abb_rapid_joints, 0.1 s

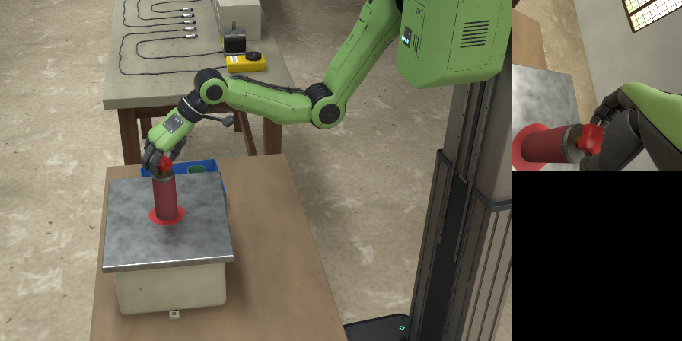R joints 28 -2 86 -71 -40, 649 -162 343, 22 -36 -91, 85 53 0, 45, tips 15 15 125, 24 76 126, 6 74 126, -10 40 66. Torso joints 863. Base. Camera 776 1158 1170, -22 -81 -55, -97 26 0
MoveAbsJ [27.7,-1.7,86.4,-70.6,-40.0], vmax, fine, tool0;
g_MoveTo 44.6;
Set_thumb [14.9,15.2,124.7];
Set_index [23.7,75.5,125.8];
Set_middle [6.4,73.9,125.7];
Set_ring [-9.8,40.4,66.4];
Set_torso [863.0];
Set_base [0.0,0.0,0.0];

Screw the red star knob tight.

MoveAbsJ [27.6,-1.8,86.5,-70.7,-40.0], vmax, fine, tool0;
g_MoveTo 26.2;
Set_thumb [16.9,45.2,116.7];
Set_index [22.7,62.5,122.8];
Set_middle [5.4,61.9,120.7];
Set_ring [-9.8,40.4,63.4];
Set_base [-0.1,0.0,0.0];
